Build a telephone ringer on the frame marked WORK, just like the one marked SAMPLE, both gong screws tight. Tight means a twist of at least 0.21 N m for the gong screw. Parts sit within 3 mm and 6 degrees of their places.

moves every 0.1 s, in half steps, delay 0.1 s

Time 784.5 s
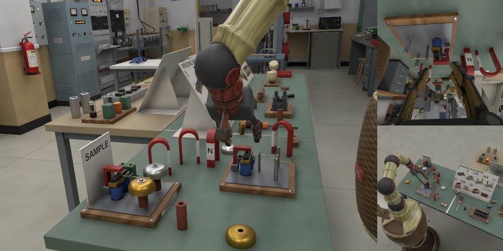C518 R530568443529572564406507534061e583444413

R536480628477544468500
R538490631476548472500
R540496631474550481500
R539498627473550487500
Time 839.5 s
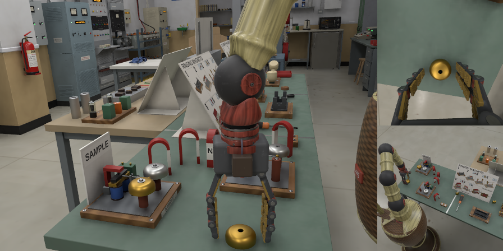C518 R519594381501600500600499495080e568433399

hold
hold
hold
R502498502500500502460
R502498502500500502460
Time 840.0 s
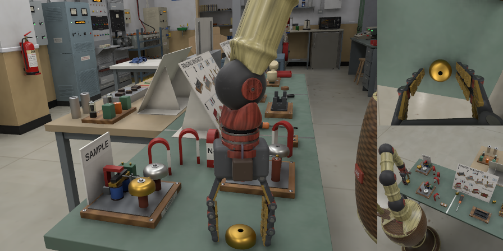C518 R519595381500600500600500495080e567434399

R504496501500500500460
hold
R502496502500500500460
R500496502500500500460
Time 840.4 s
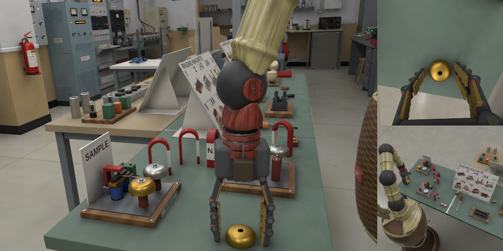C518 R520595380500600500600500495068e568433398

R500498502500500500460
R502498502500500500490
R502498502500500500490
R502498502500500500490
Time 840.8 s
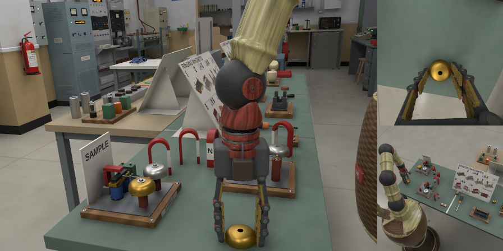C518 R519595381500600500600500495056e568433398

hold
hold
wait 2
R502486502
R502472502
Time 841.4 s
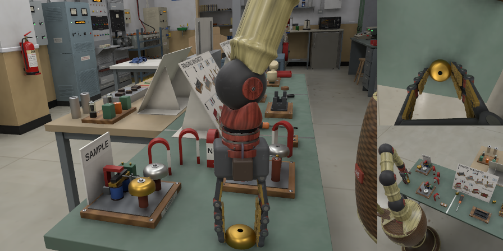C518 R519595381500600500600500495056e568433398

R502452502
R505434503
R509412515500502500500
R518398531500504500500
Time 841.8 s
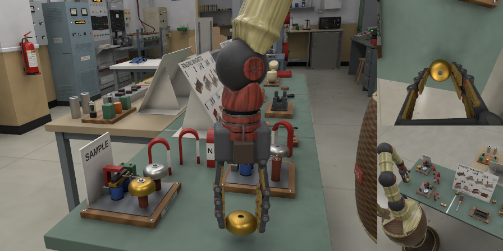C518 R520585381500600500600500495056e572428400

R537412564
R556440595500504498500
R568472617500504498500
R569488623500504498500
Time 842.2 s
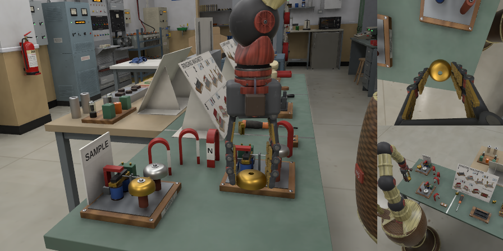C518 R526571392500600499600500493056e584415409

R571498622502504498500
R570500619502504500500
R564502606504504499500
R557504591
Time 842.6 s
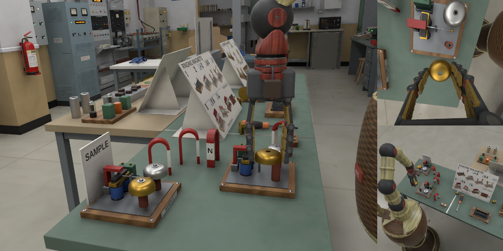C518 R541570418500600498599500490056e593410421

R537506564502502500500
R522512538502502500500
R509510516
R505504507
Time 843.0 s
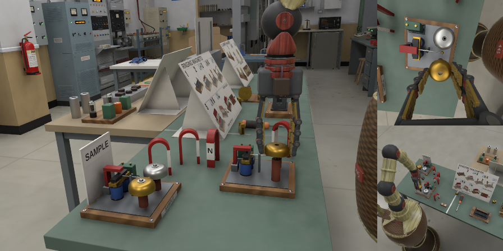C518 R548572429500600499599500488056e596409427

hold
hold
hold
hold
